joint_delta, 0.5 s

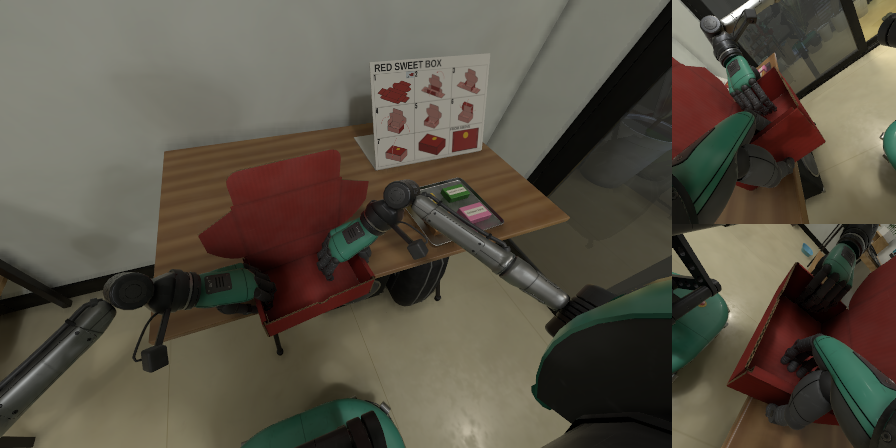R joints 23 44 -26 105 75 -78 -64, 417 -178 719, 1 -5 -100, -1 100 -5, 56, tips 14 11 124, 20 85 125, 4 80 125, -13 79 121, -27 80 109. L joints 27 39 -44 107 80 -55 -54, 389 22 720, 1 -26 -97, -6 96 -26, 6, tips 16 -41 123, 21 -63 124, 5 -63 123, -12 -62 121, -27 -67 109. Torso joints 204. Base. Head -20 41. Camera 150 -28 1247, 58 -25 -77, -33 -94 6

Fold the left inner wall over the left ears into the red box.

R493529532554535483510516t501492500i501505500m500511500r500513500l500511499 L504500499504494493522494t500495498i500501500m500501500r500501500l500502500 B500500500
